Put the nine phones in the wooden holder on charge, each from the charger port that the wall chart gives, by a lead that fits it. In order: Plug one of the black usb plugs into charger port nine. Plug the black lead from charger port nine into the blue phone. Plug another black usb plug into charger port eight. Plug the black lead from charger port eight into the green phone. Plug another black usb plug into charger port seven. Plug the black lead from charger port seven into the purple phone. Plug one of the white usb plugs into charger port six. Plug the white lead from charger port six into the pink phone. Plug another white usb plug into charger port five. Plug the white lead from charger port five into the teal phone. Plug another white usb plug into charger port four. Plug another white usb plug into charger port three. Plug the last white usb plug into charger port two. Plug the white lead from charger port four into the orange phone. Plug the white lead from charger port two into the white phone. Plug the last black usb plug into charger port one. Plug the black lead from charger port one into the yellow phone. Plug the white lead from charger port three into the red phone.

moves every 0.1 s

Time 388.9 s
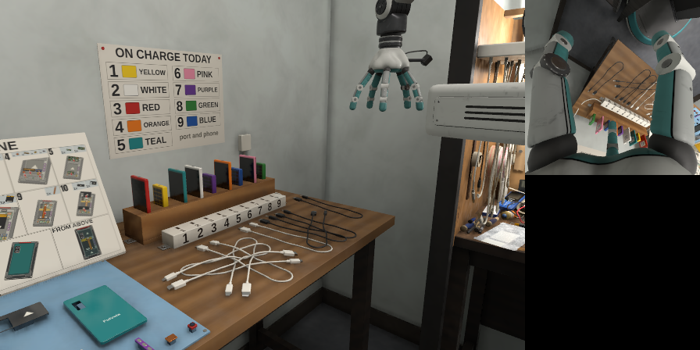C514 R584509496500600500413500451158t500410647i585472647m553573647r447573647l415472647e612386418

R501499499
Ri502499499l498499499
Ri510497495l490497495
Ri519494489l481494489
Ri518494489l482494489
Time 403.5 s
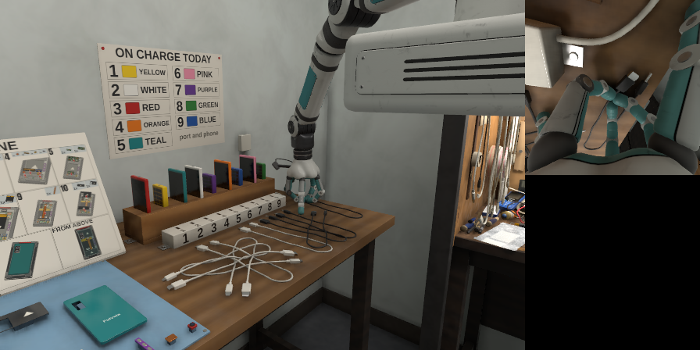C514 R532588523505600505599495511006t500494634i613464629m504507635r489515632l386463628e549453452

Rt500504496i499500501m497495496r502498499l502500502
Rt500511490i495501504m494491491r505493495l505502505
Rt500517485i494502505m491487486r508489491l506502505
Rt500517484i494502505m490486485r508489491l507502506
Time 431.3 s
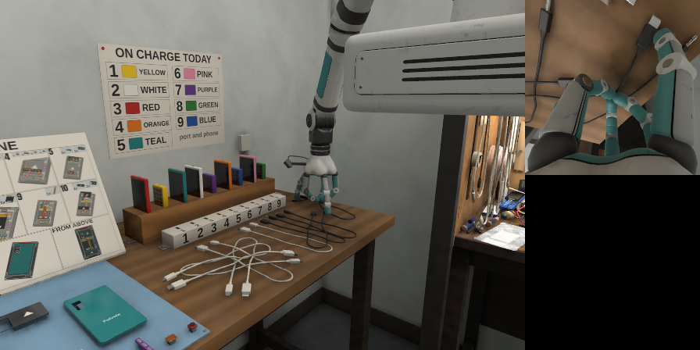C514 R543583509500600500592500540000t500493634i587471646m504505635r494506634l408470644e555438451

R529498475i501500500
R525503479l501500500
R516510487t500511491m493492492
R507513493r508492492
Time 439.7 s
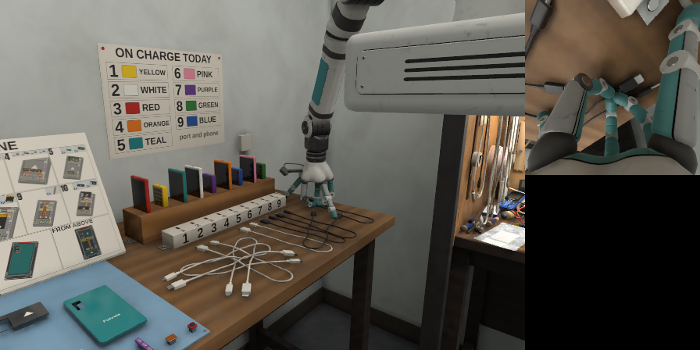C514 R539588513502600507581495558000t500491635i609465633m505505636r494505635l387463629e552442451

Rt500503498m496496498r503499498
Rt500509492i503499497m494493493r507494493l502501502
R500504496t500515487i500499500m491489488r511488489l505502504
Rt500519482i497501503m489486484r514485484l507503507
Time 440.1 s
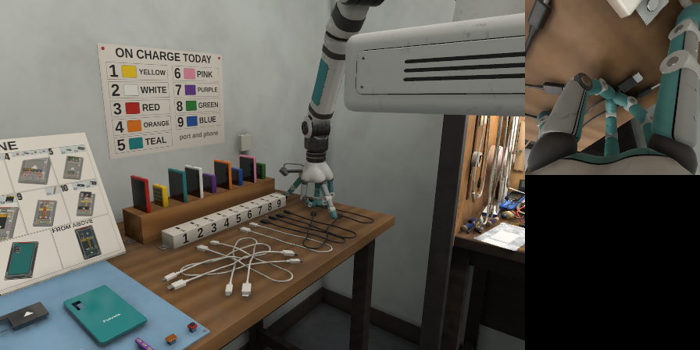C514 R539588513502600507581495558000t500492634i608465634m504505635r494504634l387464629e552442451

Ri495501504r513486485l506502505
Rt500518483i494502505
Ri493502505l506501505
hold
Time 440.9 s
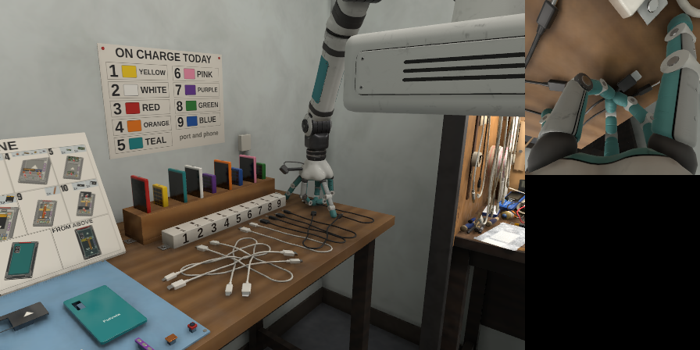C514 R539585512502600506581495558000t500492634i601468639m504505635r494504634l392465634e553440451

R500468499i493502504l506502505
R500465498i494502504l506502505
R501467499i494502503l506502504
R501479499l506502504
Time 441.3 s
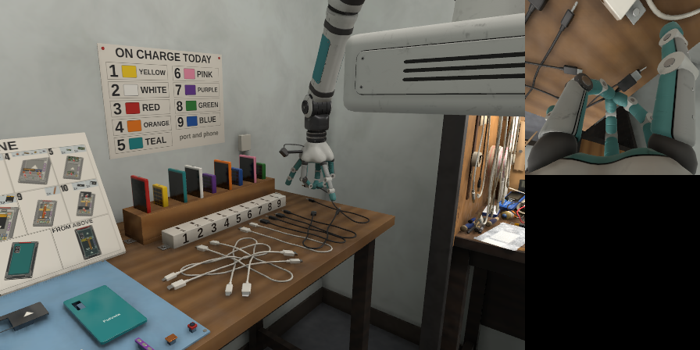C514 R539573512502600507581494558000t500492634i595470643m504505635r494504634l398467638e553429448

hold
R500499499i497501501l505502503
Rl505502503
hold
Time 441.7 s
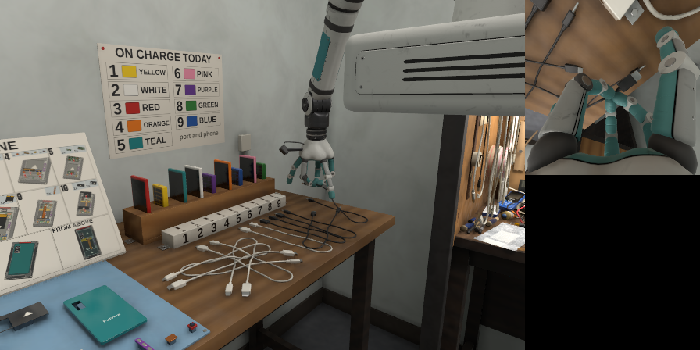C514 R539571512502600507581494558000t500492634i590471645m504505635r494504634l405469643e553427447

Rl504501502
hold
hold
Rl502501501
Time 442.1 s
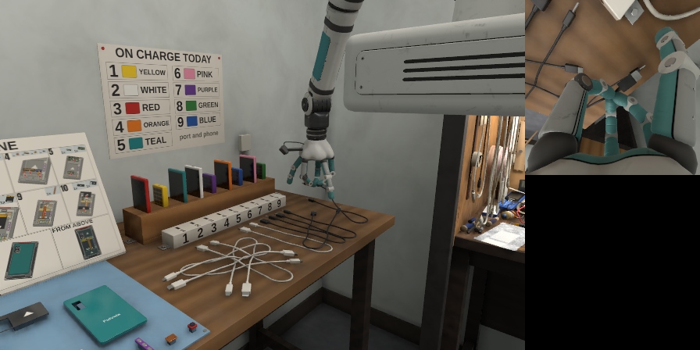C514 R539571512502600507581494558000t500492634i589471645m504505635r494504634l408470644e553427447

Rl502501501
Rl502501501
Rl502500501
hold
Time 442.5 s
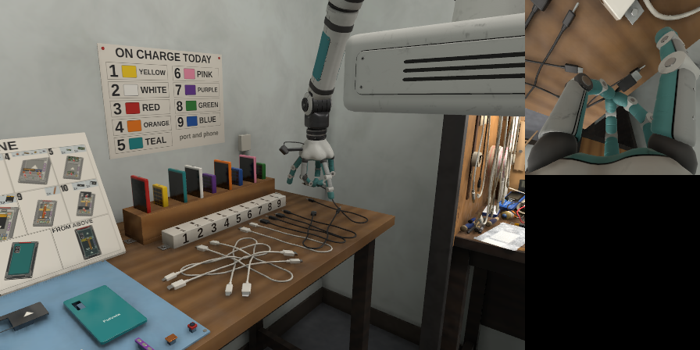C514 R539571512502600507581494558000t500492634i589471645m504505635r494504634l410471645e553427447

hold
hold
hold
hold
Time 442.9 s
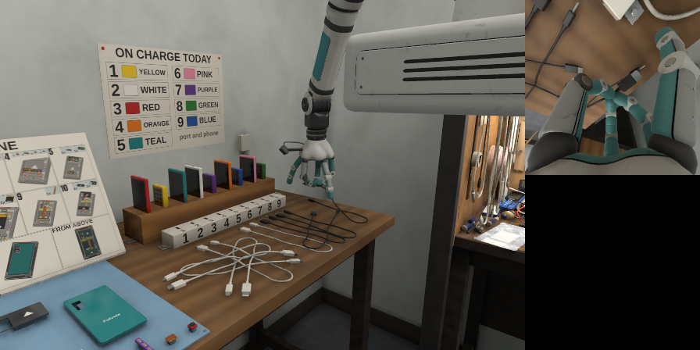C514 R539571512502600507581494558000t500492634i589471645m504505635r494504634l410471645e553427447

hold
hold
hold
hold
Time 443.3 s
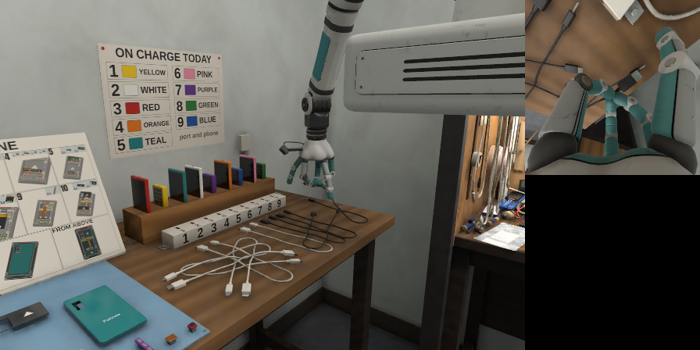C514 R539571512502600507581494558000t500492634i589471645m504505635r494504634l410471645e553427447

hold
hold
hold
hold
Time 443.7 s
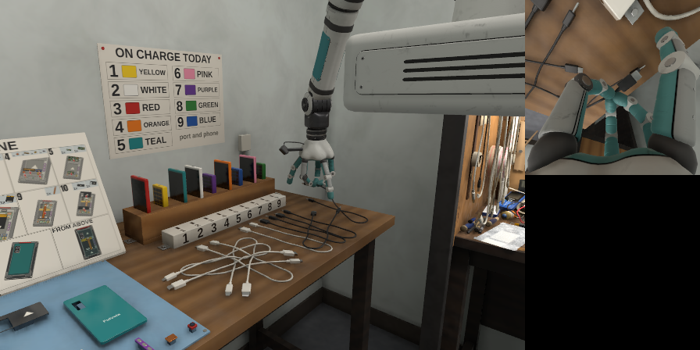C514 R539571512502600507581494558000t500492634i589471645m504505635r494504634l410471645e553427447

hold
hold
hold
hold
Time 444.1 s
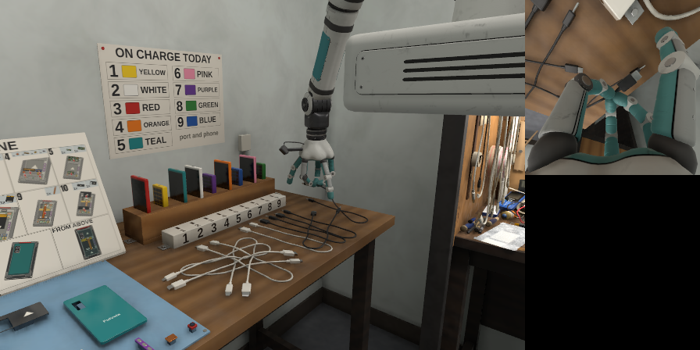C514 R539571512502600507581494558000t500492634i589471645m504505635r494504634l410471645e553427447

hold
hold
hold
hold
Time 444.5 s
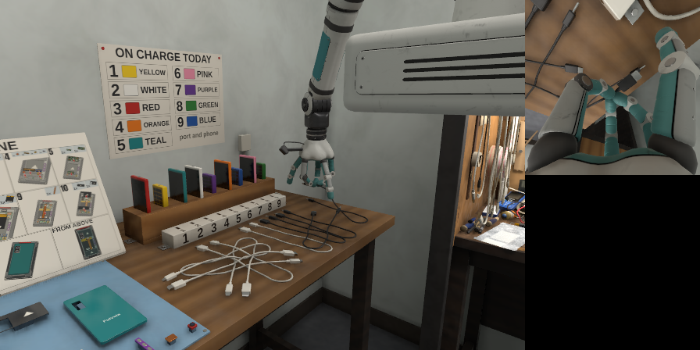C514 R539571512502600507581494558000t500492634i589471645m504505635r494504634l410471645e553427447

Ri495501501r504499502l501501500
Rr495512508l508503503
Rl515505506
Ri495502501r494512507l515505505
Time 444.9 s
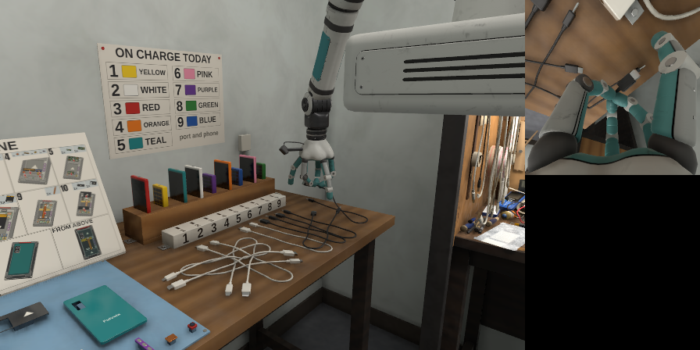C514 R539571512502600507581494558004t500494634i584472646m504506635r490513641l419474649e553427447

Ri495502501r495509505l515505504
Rr496506504l516505503
Rr497505504l516505503
Rl515505502
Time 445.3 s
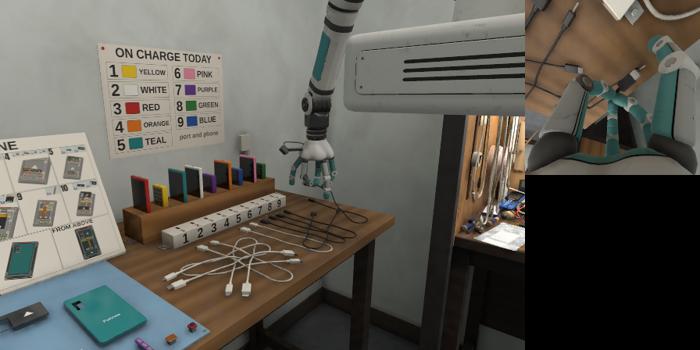C514 R539571512502600507581494558010t500494634i580474647m504506635r485521646l437480653e553427447

Rl514505501
Rl514504501
Rl512504501
Rl511504500
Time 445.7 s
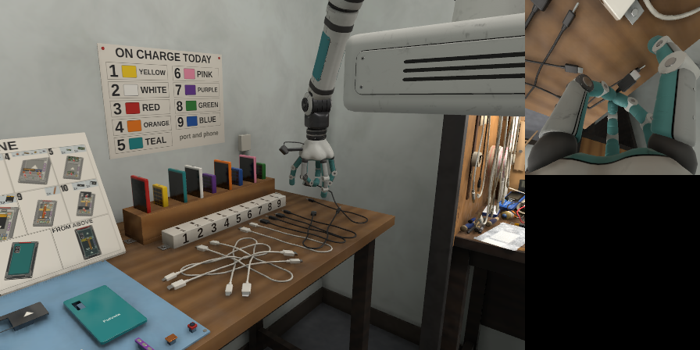C514 R539571512502600507581494558010t500495634i580474647m504507635r485522647l453485654e553427447

Rl511504500
Rl512504499
Rl511503499
Rl511503499
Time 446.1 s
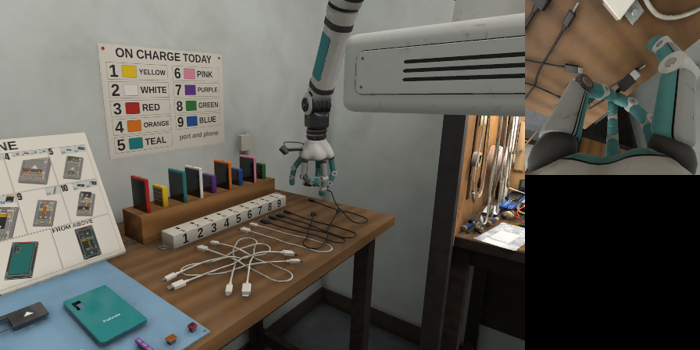C514 R539571512502600507581494558010t500495634i580474647m504507635r485522647l465489653e553427447

Rl510503499
Rl510503498
Rl511504498
Rr503495500l511504497
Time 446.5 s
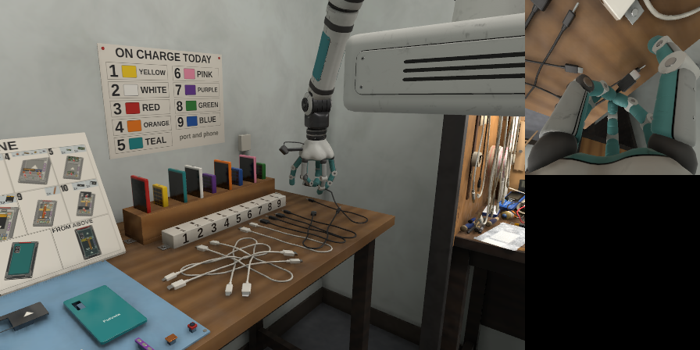C514 R539571512502600507581494558010t500495634i580474647m504507635r485522647l477492652e553427447

Rl510503497
Rr504494500l511503497
Rr504495500l510503497
Rr504495500l508503497
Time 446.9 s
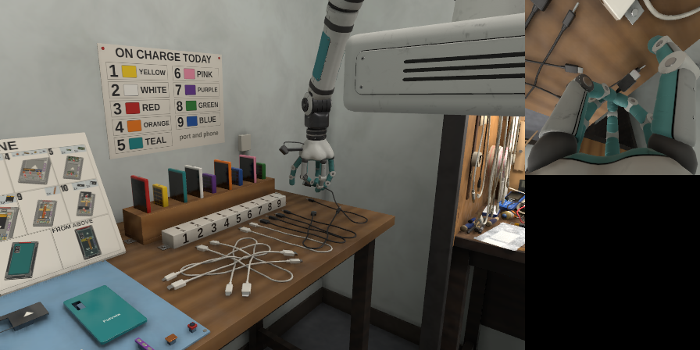C514 R539571512502600507581494558005t500496633i580474647m504507635r489515647l488496649e553427447

Rr504495500
Rr504495499
Rr504495499
hold
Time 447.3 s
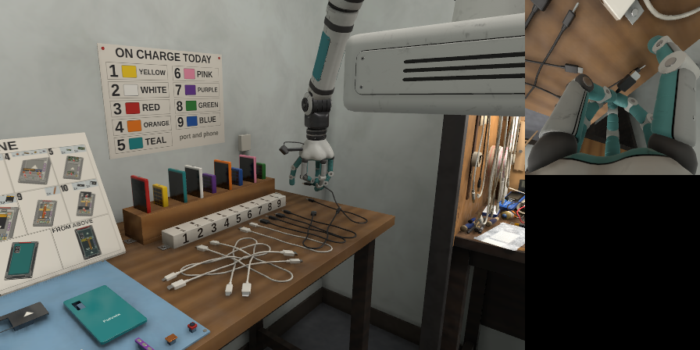C514 R539571512502600507581494558000t500497631i580474647m504507635r493511647l491497647e553427447

hold
hold
hold
Rt500508497i492503501m497494500
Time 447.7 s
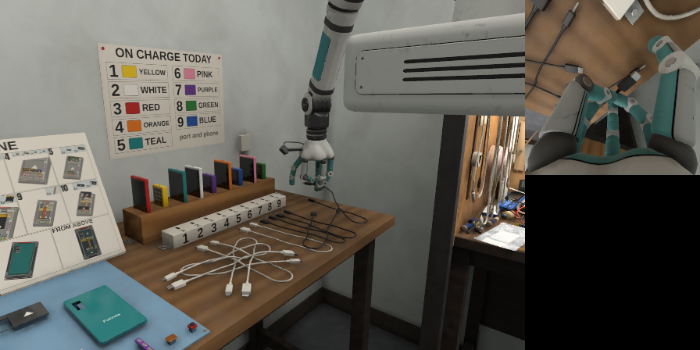C514 R539571512502600507581494558000t500497631i580474647m504507635r493510647l492496647e553427447

Rt500502504i485505503
Rt500501505i485505503
Rt500498506i491503503m499496501
Rt500495507i492502503m499497501
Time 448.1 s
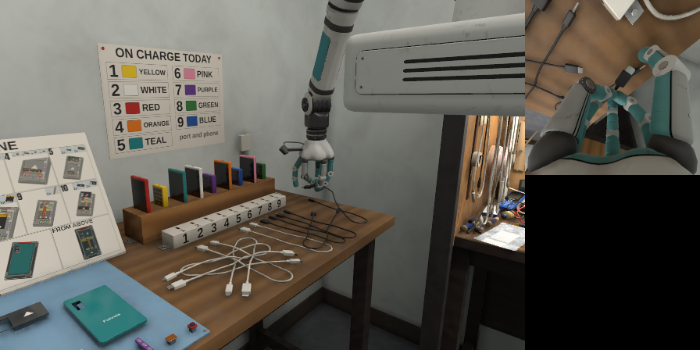C514 R539571512502600507581494558001t500497638i565479650m505508641r492511648l490496648e553427447

Rt500494508i492502503m499498502
Rt500492508i491503502m500499502
Ri489504502m500500502
Ri489504501m501502503
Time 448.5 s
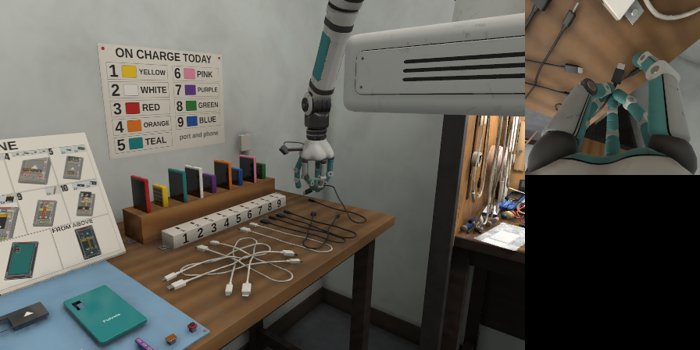C514 R539571512502600507581494558004t500491645i555482653m505507643r493510648l488496649e553427447

Ri489504501
Ri489504500m501503503r501498499
Ri489503500
Ri489503500m500501501
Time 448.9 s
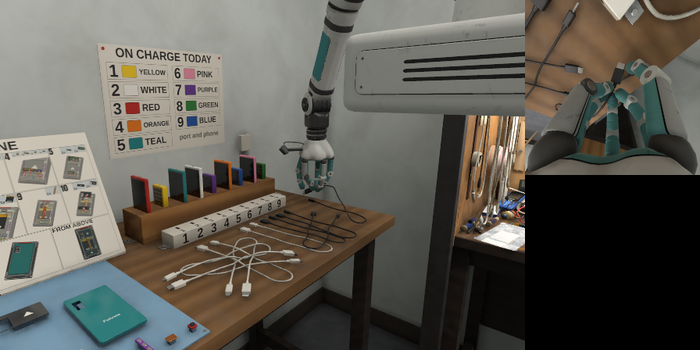C514 R539571512502600507581494558007t500489646i544486653m507510647r493510647l488496649e553427447

Ri489503500
Ri489504499
Ri489504498
Ri488504498
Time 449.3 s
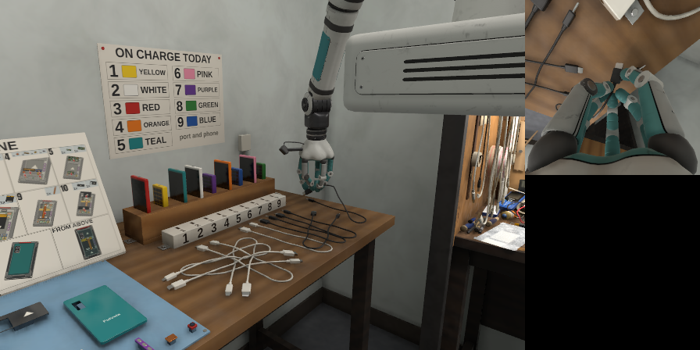C514 R539571512502600507581494558008t500489646i530490652m508510647r493510647l488496648e553427447

Ri489503498
Ri490503498
Ri489503497
Ri489504497
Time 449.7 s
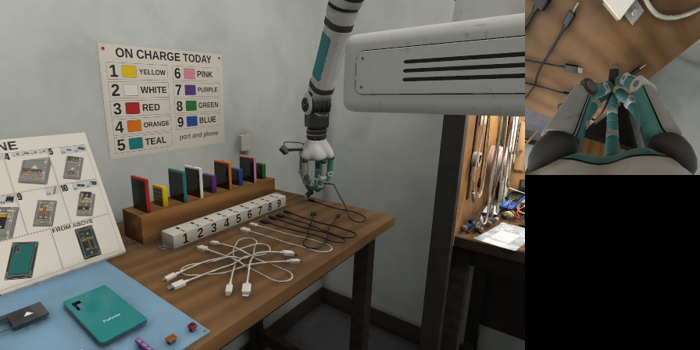C514 R539571512502600507581494558008t500489646i518494650m508510647r493510647l488496648e553427447

Ri490503496
hold
Ri495501498
Ri497501499
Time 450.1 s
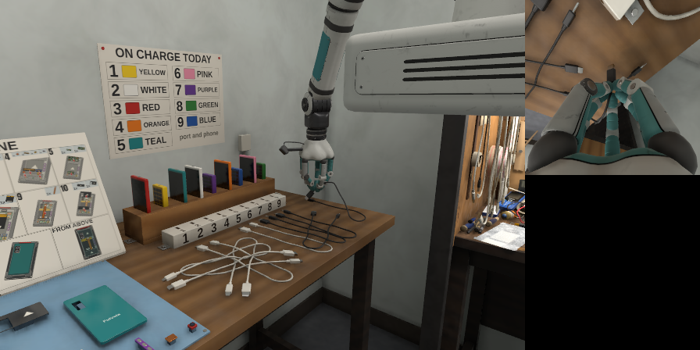C514 R539571512502600507581494558008t500489646i512496648m507510647r493510647l488496648e553427447

hold
hold
hold
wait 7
Rt500520488i487504492m492489492r508489492l512504493
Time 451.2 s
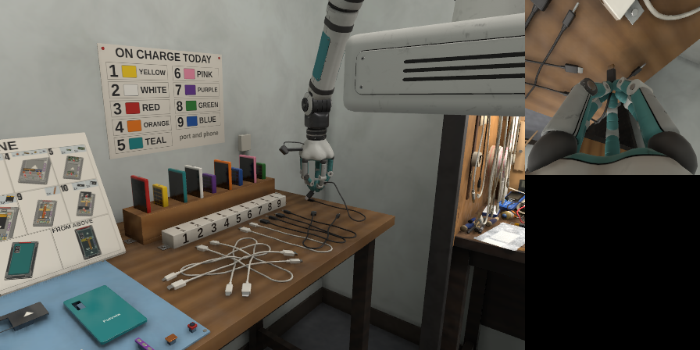C514 R539571512502600507581494558008t500489646i512496648m507510647r493510647l488496648e553427447

Rl513504492
Ri487504492m492489492r508489492
Rt500515490i487505492m492489492r508489492l512503493
Rm493489492
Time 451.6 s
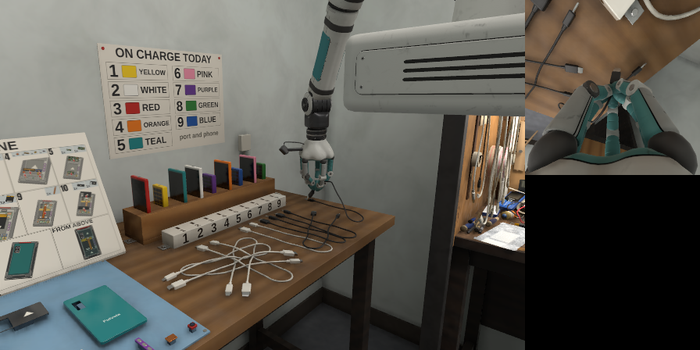C514 R539571512502600507581494558001t500494644i509497646m505508645r494509646l490498647e553427447

hold
hold
hold
Ri487504492
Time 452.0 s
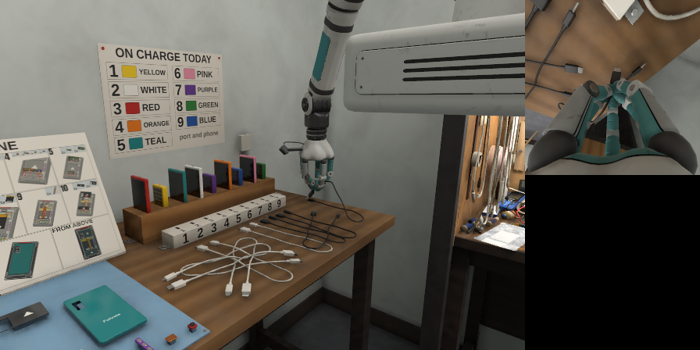C514 R539571512502600507581494558001t500494644i510497647m505508645r494509646l490498647e553427447

hold
Rm493489491
hold
hold
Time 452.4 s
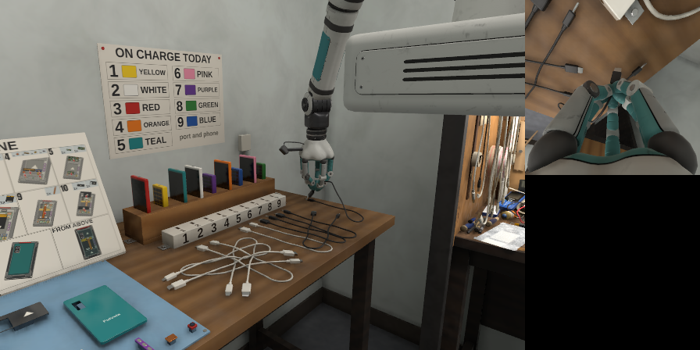C514 R539571512502600507581494558001t500494644i510497647m504507645r494509646l490498647e553427447

Rm493489491
hold
hold
hold
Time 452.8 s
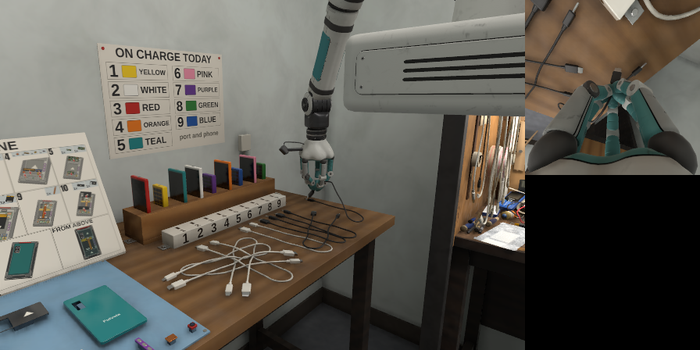C514 R539571512502600507581494558001t500494644i510497647m504507644r494509646l490498647e553427447

hold
hold
hold
Rm493489491
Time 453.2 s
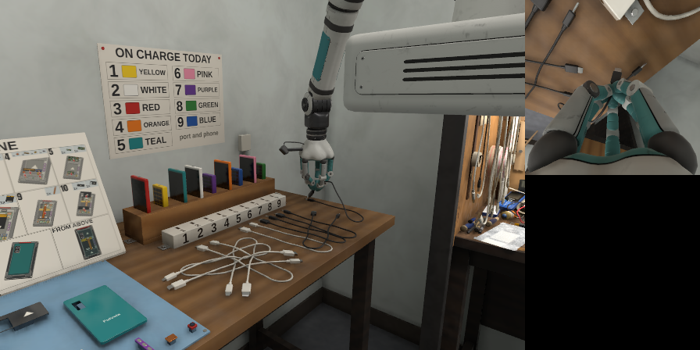C514 R539571512502600507581494558001t500494644i510497647m504507644r494509646l490498647e553427447

hold
hold
hold
hold
